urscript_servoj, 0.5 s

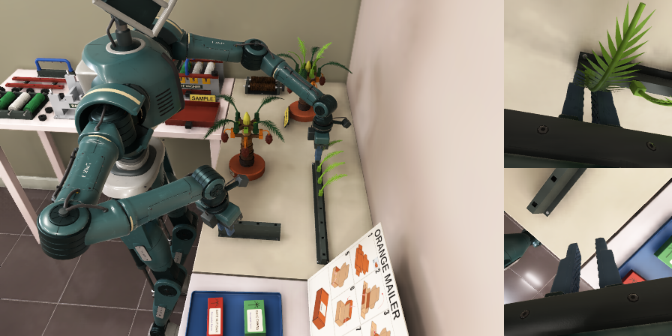R joints 93 91 -106 135 -97 67 -11, 317 -304 1012, 14 20 -97, 82 -57 0, 19. L joints 81 14 -106 49 95 -71 35, 593 138 911, 0 0 -100, -1 -100 0, 10. Torso joints 496. Base. Camera 429 -978 1823, -5 75 -66, 100 7 0
servoj([1.6148, 1.5819, -1.8493, 2.3539, -1.6927, 1.1693, -0.1962]) # right
rq_move(211) # right
servoj([1.4113, 0.2447, -1.8495, 0.8598, 1.6564, -1.2320, 0.6105]) # left
rq_move(232) # left
set_torso([0.496])
set_base([0.000, 0.000, 0.0000])

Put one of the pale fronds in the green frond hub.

servoj([1.6149, 1.5818, -1.8492, 2.3549, -1.6933, 1.1696, -0.1948]) # right
servoj([1.4833, 0.3207, -1.8301, 1.0118, 1.6496, -1.2860, 0.6786]) # left
rq_move(255) # left
set_base([0.000, 0.000, -0.0001])
